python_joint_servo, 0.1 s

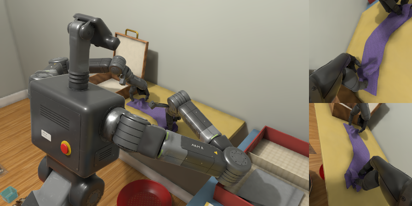R joints 65 57 -54 136 61 -75 32, 410 -145 20, -1 0 -100, 78 63 -1, 0, tips 13 32 124, 17 48 125, 6 44 64, -10 41 57, -21 41 52. L joints 86 45 -73 117 61 -69 24, 505 101 33, 10 10 -99, -69 72 0, 33, tips 15 -14 124, 15 -80 125, 6 -43 74, -10 -40 66, -22 -39 60. Torso joints 168. Base. Camera -426 -638 733, 70 49 -52, 59 -81 3
right.servo_j([1.127, 0.994, -0.935, 2.366, 1.063, -1.316, 0.555])
right.gripper.move(0.000)
right.move_thumb(0.013, 0.032, 0.124)
right.move_index(0.017, 0.048, 0.125)
right.move_middle(0.006, 0.044, 0.064)
right.move_ring(-0.010, 0.041, 0.057)
right.move_little(-0.021, 0.041, 0.052)
left.servo_j([1.496, 0.787, -1.282, 2.046, 1.069, -1.202, 0.411])
left.gripper.move(0.033)
left.move_thumb(0.015, -0.014, 0.124)
left.move_index(0.015, -0.080, 0.125)
left.move_middle(0.006, -0.043, 0.074)
left.move_ring(-0.010, -0.040, 0.066)
left.move_little(-0.022, -0.039, 0.060)
torso.move(0.168)
base.move(0.000, 0.000, 0.000)

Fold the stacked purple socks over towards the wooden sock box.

right.servo_j([1.234, 0.922, -0.918, 2.289, 1.208, -1.384, 0.449])
right.move_thumb(0.017, 0.054, 0.117)
right.move_index(0.021, 0.028, 0.115)
right.move_middle(0.006, 0.045, 0.063)
right.move_ring(-0.010, 0.041, 0.058)
left.servo_j([1.549, 0.806, -1.241, 2.040, 1.178, -1.229, 0.333])
left.gripper.move(0.035)
left.move_thumb(0.015, -0.012, 0.124)
left.move_index(0.015, -0.082, 0.125)
left.move_little(-0.021, -0.039, 0.060)
